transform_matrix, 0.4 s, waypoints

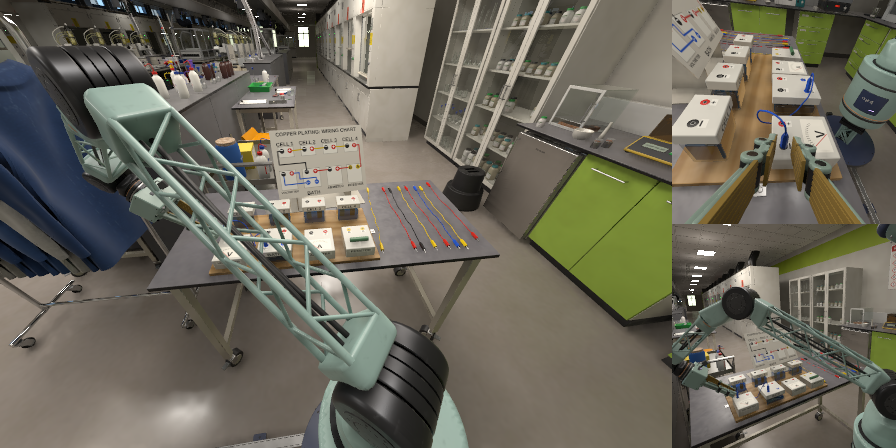R 767 -94 105, -62 -44 -65, -57 82 -1, 26. Base. Camera 32 141 645, 46 -62 -63, -80 -60 0
matrix: -0.537 -0.572 -0.621 0.767 -0.367 0.820 -0.438 -0.094 0.760 -0.007 -0.650 0.105; gripper: 0.026
base: 0.000 0.000 0.000

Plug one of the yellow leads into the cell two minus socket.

matrix: -0.557 -0.681 -0.475 0.786 -0.505 0.732 -0.458 -0.082 0.660 -0.015 -0.751 0.184
